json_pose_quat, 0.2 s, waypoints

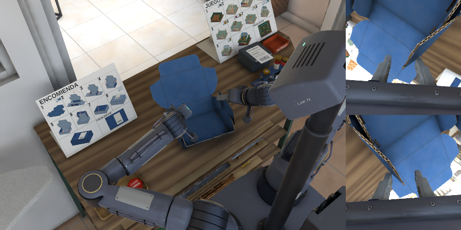R 454 -223 133, 77 14 -63, 28 80 53, 42. L 504 -29 135, 59 -51 -62, 15 83 -53, 45. Base. Camera -222 480 1150, 55 -36 -76, -59 -81 -3
{"right": {"position": [0.454, -0.223, 0.133], "rotation": [0.386, 0.251, 0.866, 0.195], "gripper": 0.042}, "left": {"position": [0.504, -0.029, 0.135], "rotation": [0.324, -0.021, 0.901, -0.289], "gripper": 0.045}, "base": [0.000, 0.000, 0.000]}

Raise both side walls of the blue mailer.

{"right": {"position": [0.443, -0.263, 0.124], "rotation": [0.386, 0.255, 0.863, 0.204], "gripper": 0.045}, "left": {"position": [0.514, 0.010, 0.132], "rotation": [0.320, -0.024, 0.900, -0.294]}}
